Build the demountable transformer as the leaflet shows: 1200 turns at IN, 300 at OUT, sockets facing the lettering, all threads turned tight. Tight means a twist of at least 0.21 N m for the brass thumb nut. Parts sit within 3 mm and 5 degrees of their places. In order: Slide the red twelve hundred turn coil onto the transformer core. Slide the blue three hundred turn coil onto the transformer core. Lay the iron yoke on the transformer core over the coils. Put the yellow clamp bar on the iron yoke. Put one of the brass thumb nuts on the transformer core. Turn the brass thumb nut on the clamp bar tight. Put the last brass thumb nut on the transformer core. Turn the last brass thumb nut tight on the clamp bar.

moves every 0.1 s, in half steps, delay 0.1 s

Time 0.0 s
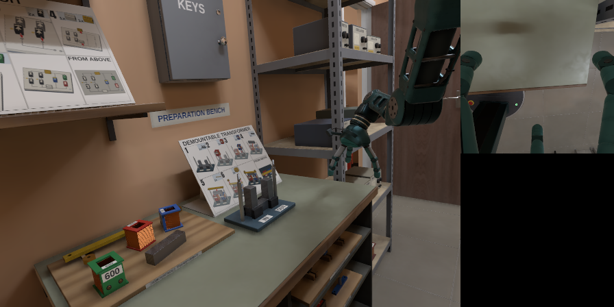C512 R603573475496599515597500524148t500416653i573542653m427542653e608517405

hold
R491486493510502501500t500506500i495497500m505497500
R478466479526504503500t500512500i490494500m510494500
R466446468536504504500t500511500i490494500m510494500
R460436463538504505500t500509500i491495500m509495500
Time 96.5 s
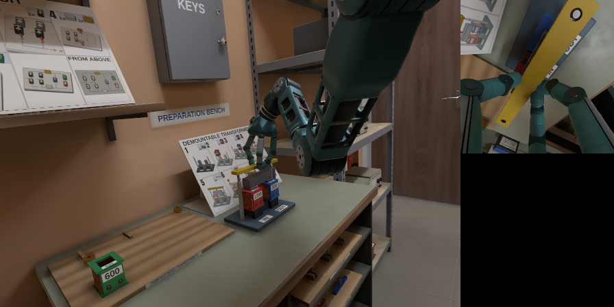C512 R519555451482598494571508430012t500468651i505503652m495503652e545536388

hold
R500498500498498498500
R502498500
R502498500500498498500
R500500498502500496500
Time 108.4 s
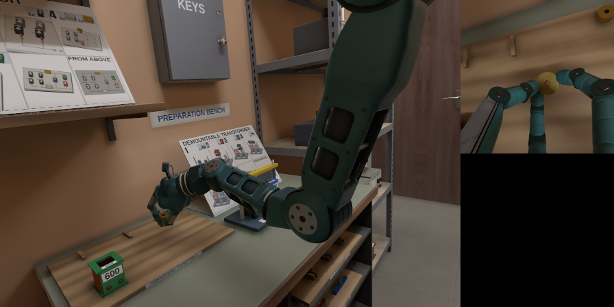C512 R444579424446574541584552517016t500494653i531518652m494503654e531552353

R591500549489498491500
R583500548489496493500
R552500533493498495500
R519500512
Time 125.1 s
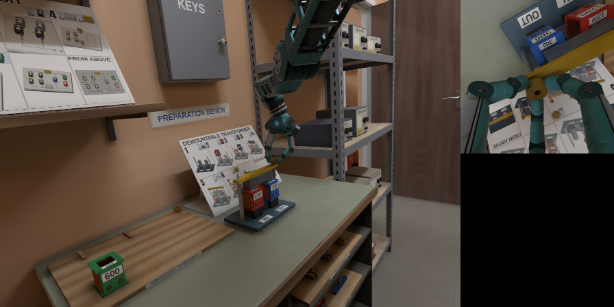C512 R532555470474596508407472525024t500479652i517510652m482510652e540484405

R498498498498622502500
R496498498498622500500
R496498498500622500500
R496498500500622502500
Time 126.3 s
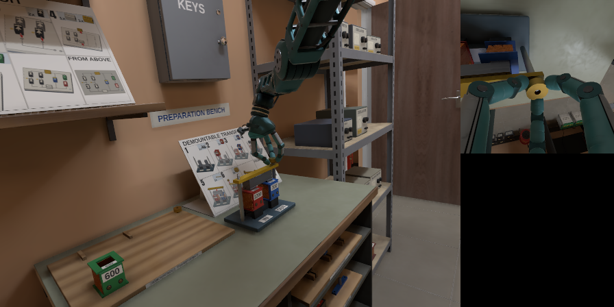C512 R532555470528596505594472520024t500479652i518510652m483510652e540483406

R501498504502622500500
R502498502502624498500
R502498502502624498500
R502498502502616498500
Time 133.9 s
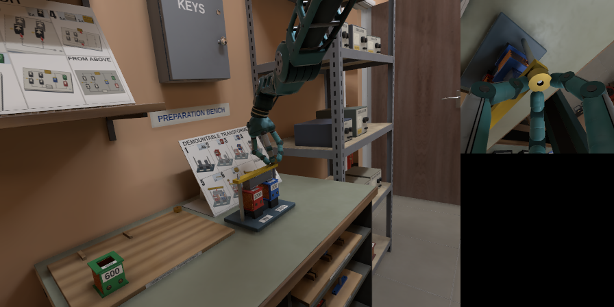C512 R530555467521595479575470441018t500482651i522513654m493504647e540485405

R517498526508572497500
R519496523506528497500
hold
R522498519504500497500
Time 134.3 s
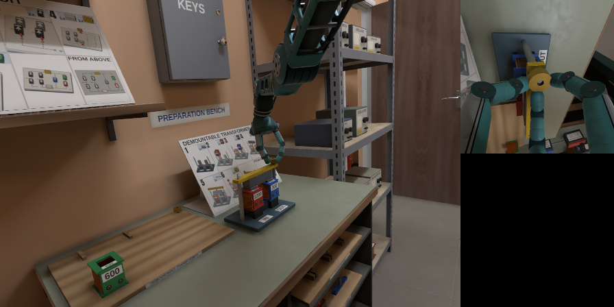C512 R529555468508596472532471410018t500482651i522513654m493504647e540486404

hold
R522496519t500506498i487493495
R522496519504496497500t500502499i496497498
R522494517504492497500t500499500i501500500m499500500
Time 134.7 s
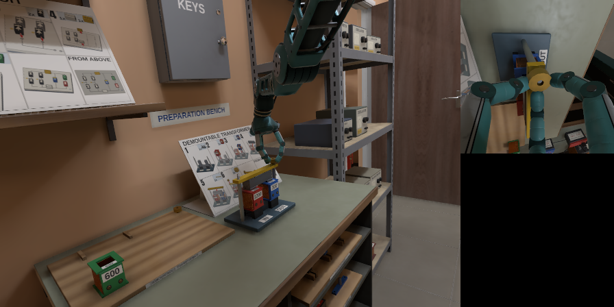C512 R529555468507596472532471410018t500482651i522513654m493504647e540486404

R520494517504488497500t500499500i501501500m499501500
R518496516504478497500t500499499i501501499m498501500
R513500506502442498500t500499499i502501499m501500498
R508500499502402498500t500495499i504502499m497502499
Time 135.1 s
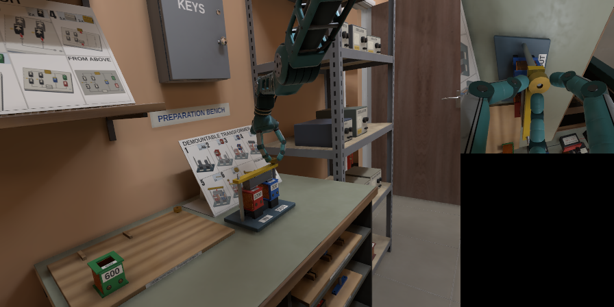C512 R530554470510596474539472412026t500479652i524514654m487507649e540486404

R504502499502380498500t500492500m491505501
R500504498502374500500t500492500i501500499m487507503
R498502500500374500500t500496501m486508504
R498500498500376500500t500500501m494504503
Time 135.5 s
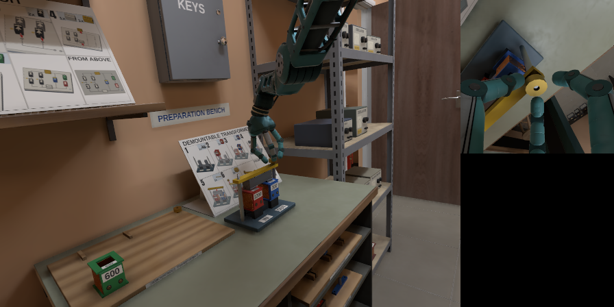C512 R532554470526596490590472465039t500471652i527516653m480512650e541486404

R498498498500378500500i499499500m499501502
R500500496500380502500m502499500
R505500493498378500500
R509500495498378500500
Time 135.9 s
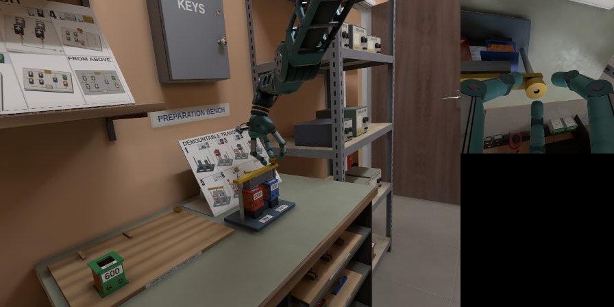C512 R531554470524596514583472548043t500470653i526515652m474515653e540484405

R506500497498378500500
R504500499500378500500
R502500500500378500500
R502500500500378498500
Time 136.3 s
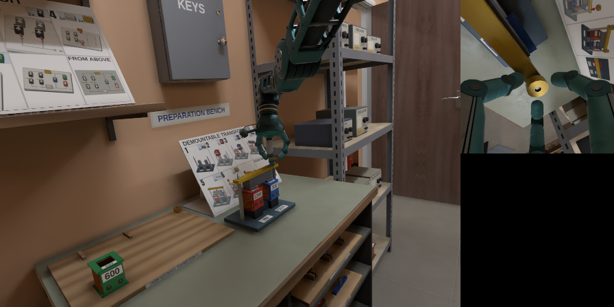C512 R532554470504596528515472595042t500471653i525515652m475514652e540483406

R502498502500378498500
R502500502500378500500
R502500502500378500500
R502500502500378498500
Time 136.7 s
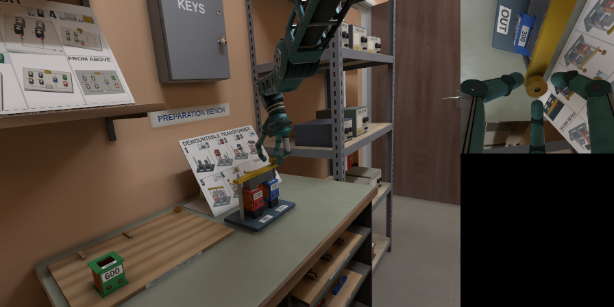C512 R532554470481596521436472572042t500471653i525515652m475514652e540483406

R500500504500376498500
R498500504500376500500
R498500504500378500500
R498500504502378500500
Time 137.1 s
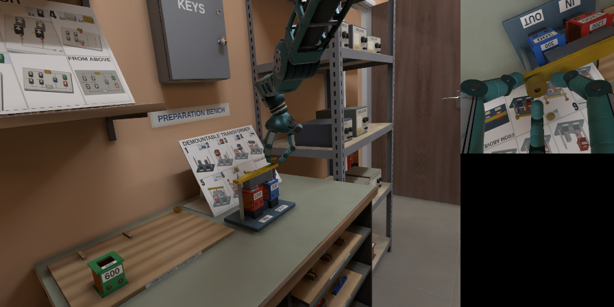C512 R532554470472596498404472495042t500471653i525515652m475514652e540483406

R498500504502378500500
R498500502502378500500
R498500502502378500500
R496500501502386500500
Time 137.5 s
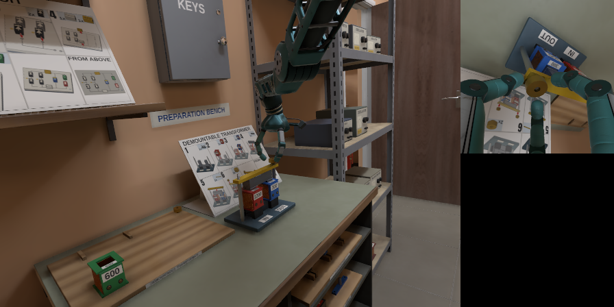C512 R532554470483596477444472422042t500471653i525515652m475514652e540485405

R498500502502428500500
hold
R502500500500496500500
hold
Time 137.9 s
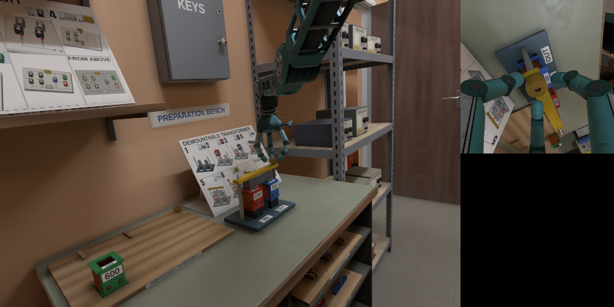C512 R532554470498596473492472404042t500471653i525515652m475514652e540486404

hold
R500500498500502500500t500503500i498499500m502499500
R500500498500504500500t500505500i496497500m504498500
R500502498500506500500t500505500
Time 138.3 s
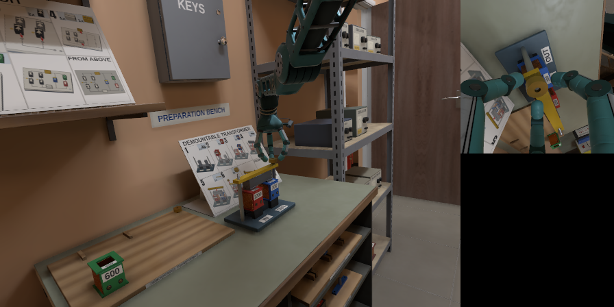C512 R532554470498596472492472404041t500471653i525515652m475514652e540486404

R500502500500506500500t500505500i496497500m504498500
R500502500500508500500t500505500i496497500m504498500
R502500500500518500500t500501500i496497500
R502502496500556500500t500499500i495497500m504498501
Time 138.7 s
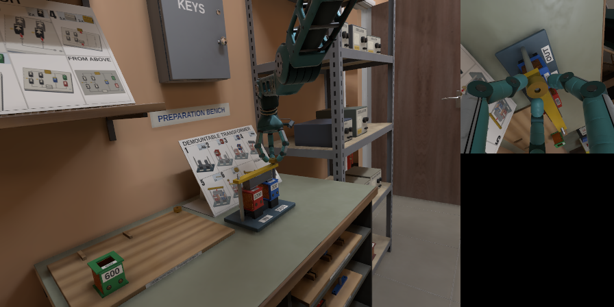C512 R532555470496596473488473405030t500477653i520512653m480512652e540486404

R502502496498596500500i499500500
R502500496500618500500t500502499i498499499m501499499
R504498499500622498500t500508498i495497497m505497497
R502500496500622498500t500511496i489494495m510494494
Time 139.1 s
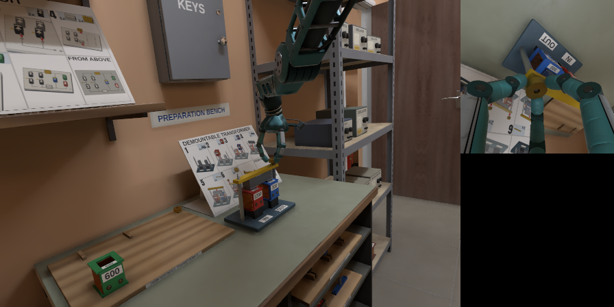C512 R532555470481596479437472428028t500476653i518510653m481511653e540485405

R500500496500622500500t500512496i488493494m512493494
R499498496500622500500i488493494m512493494
R499498496498624500500t500510496
R496498498498624500500
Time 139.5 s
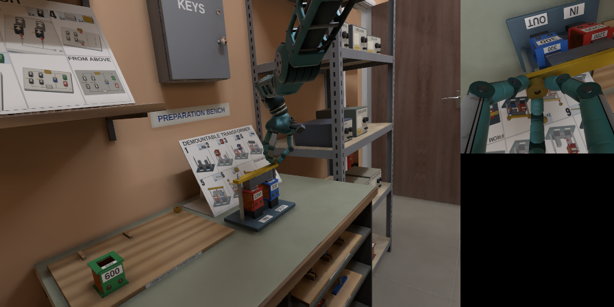C512 R532555470472596502404472504024t500479652i517510652m482511652e540485405

R498498498500622502500
R496498498500622502500
R496498498500622502500
R496498500500622502500
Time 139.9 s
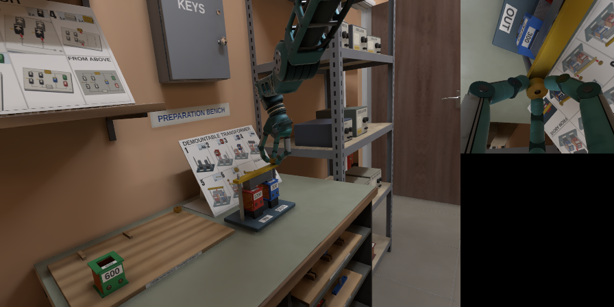C512 R532555470484596523443472577024t500479652i517510652m482510652e540483406

R496498500500622502500
R496498501500624502500
R494498503501624504500
R487498506503624504500
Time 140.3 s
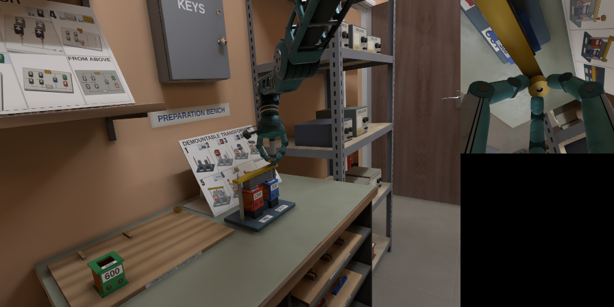C512 R533555469509596526523472593025t500478653i521512653m486508651e540483406

R480498512503624504500m503498498
R474498517505624505500
R471498525507622505500
R479500524508622503500
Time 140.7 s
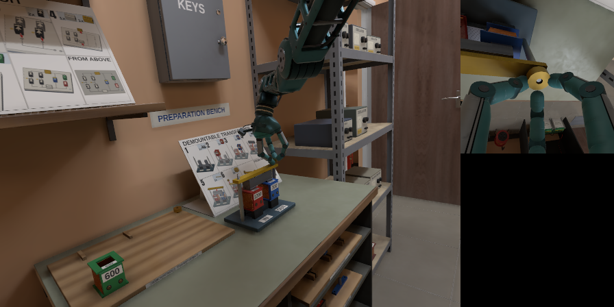C512 R535555468526596512582472550018t500480652i521512654m493504647e541484406

R485498526508622503500
R492498529508624501500
R498500532508624499500
R502500531508622497500
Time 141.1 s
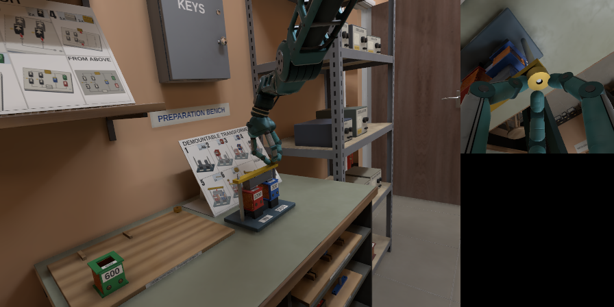C512 R531555466525596484586471459018t500480652i521512654m493504647e540485405

R510498529508614497500
R515498526506574499500
R519498523506530497500
hold
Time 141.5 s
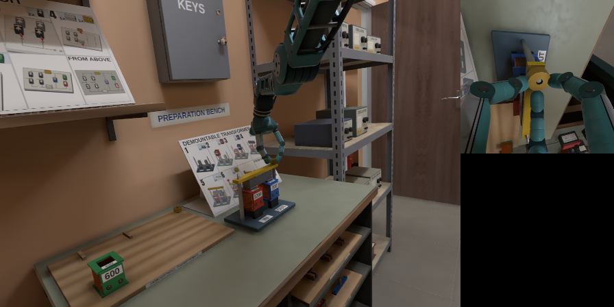C512 R529555468508596472534471411018t500480652i521512654m493504647e540486404

hold
R522496519504496497500t500506497i488493494
R522496519504492497500t500502499i496498498
R522496519504488497500t500499500i501500500
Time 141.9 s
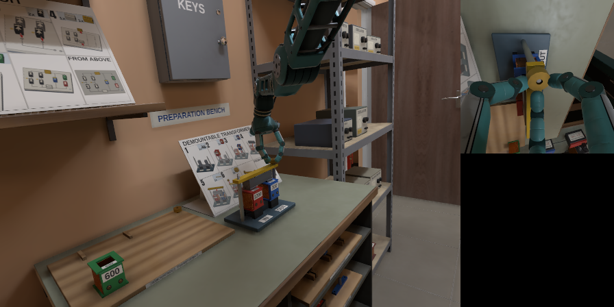C512 R529555468508596473532472410018t500480652i521512654m493504647e540486404

R520494519504478497500t500499500i501501500m499501500
R516496516502440498500t500499500i502501500m498501500
R509502505500402498500t500499500i502501500m498501500
R506502501502380498500t500495500i504503500m494503501
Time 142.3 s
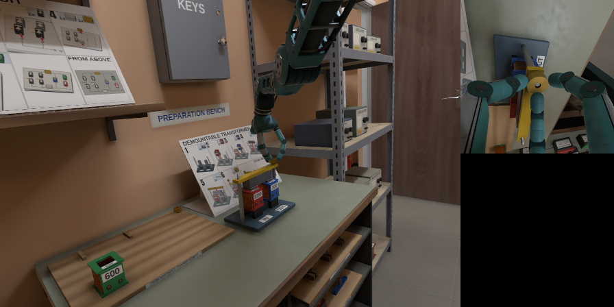C512 R531554470514596476550472418024t500477652i522513654m489506648e540486404

R500504496502374500500t500493500i504502499m490506503
R499504496500374500500t500493500i502501499m486508504
R498500498500376502500t500497500i500500499
R500498498500378502500t500501500m495503502
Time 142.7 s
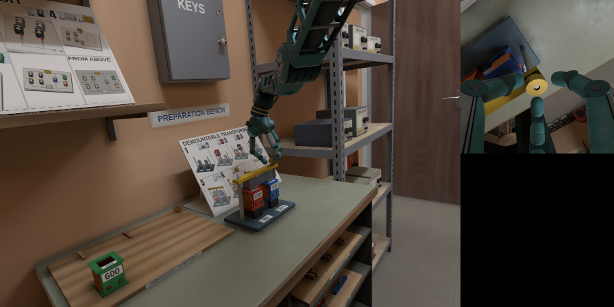C512 R532555469528596496595472486039t500470652i526515653m480512650e541485405

R500500498500378502500t500502500
R502500496500378500500
R504500497500378500500
R506500497500378500500
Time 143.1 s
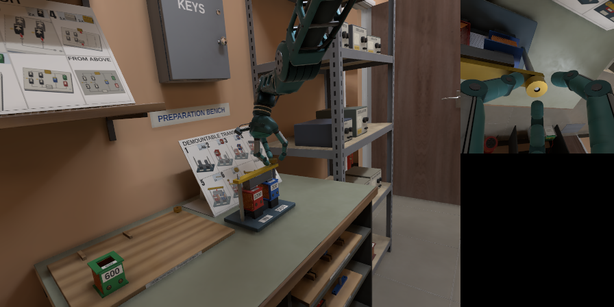C512 R532554470520596519571472565042t500471652i526515653m474515652e540484405

R504500499498378498500
R504500500500378498500
R502500500500378500500
R502500500500378500500
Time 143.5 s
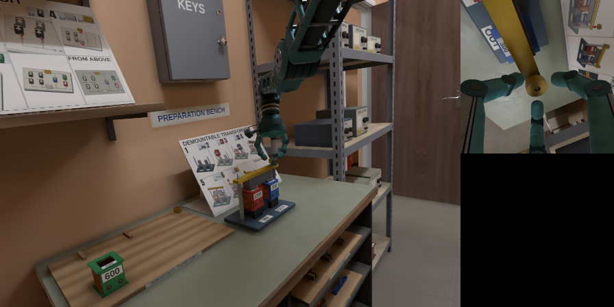C512 R532554470498596528494472596042t500471652i526515653m474515652e540483406

R502498502500378498500
R502498502500378498500
R500500504500378498500
R500500504500378500500
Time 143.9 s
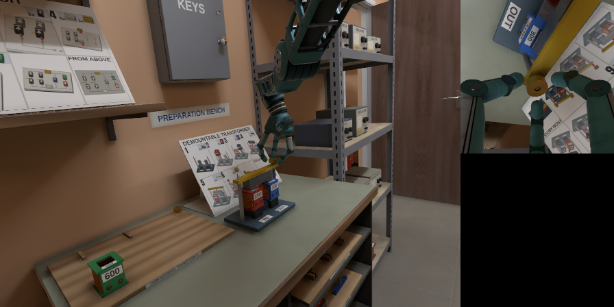C512 R532554470477596516422472556042t500471652i526515653m474515652e540483406

R500500504500378500500
R500500504500378498500
R498500502502378498500
R496500501502376500500
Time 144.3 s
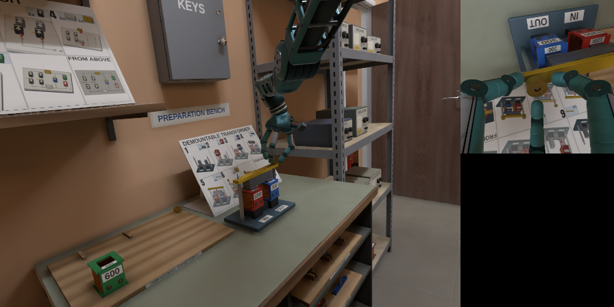C512 R532554470473596492407472475042t500471652i526515653m474515652e540484406

R496502501500378500500
R496500503500378500500
R498500504502386500500
R500500502502428500500
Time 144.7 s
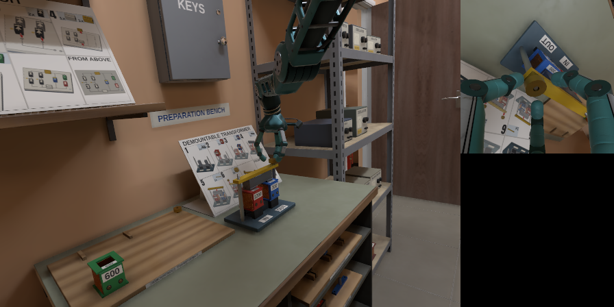C512 R532554470489596474462472412042t500471652i526515653m474515652e540485405

R500500500502472500500
hold
hold
R502500498500504502500t500503500i497498500m502499500
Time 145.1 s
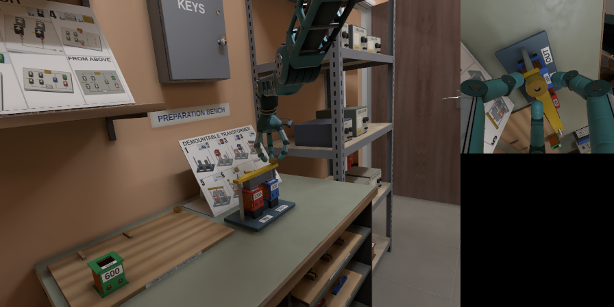C512 R532554470498596473493473404042t500471652i526515653m474515652e540486404

R502502498t500505500i495497500m504498500
R500502500498504500500t500505500i495497500m504498500
R500502500498506500500t500505500i495497500m504498500
R500500500500508500500t500505500i495497500m504498500
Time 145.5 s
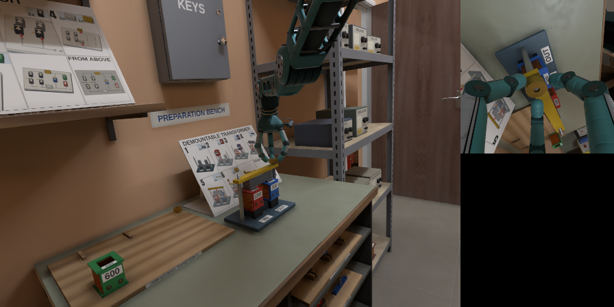C512 R532555470497596472491472404034t500475652i522513653m477513652e540486404

R502502498500518500500t500505500i495497500m504498500
R502500498500556500500t500500499i495497500m504497500
R502500496500598500500t500499499i499499499m502499500
R503502494500618500500t500505498i494496497m504497498
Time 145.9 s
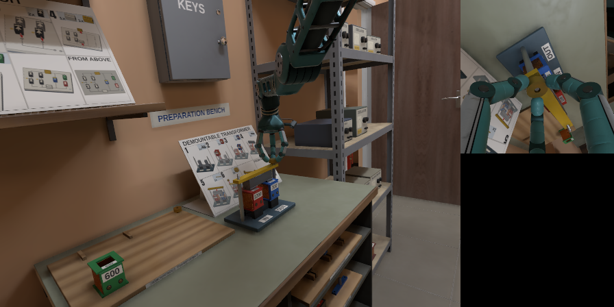C512 R532555470491596473472472408027t500478653i518511654m481511653e540485404

R502500496498622498500t500511497i490494495m508495496
R502500496498622498500t500514495i487492493m512493493
R502500496498622500500i488493494
R501500494500624500500t500511496m512493494
